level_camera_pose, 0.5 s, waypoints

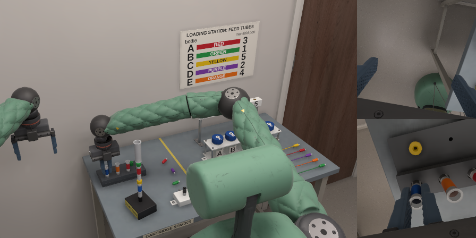R -280 943 1196, 0 100 0, 91 0 43, 15. L -490 771 1071, 0 100 0, 93 0 36, 110. Camera 1008, 1 50 86, 100 -1 0
R430736549500600500591500543015 L378693518500600500593500536110

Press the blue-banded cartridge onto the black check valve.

R430724549500600500591500543000
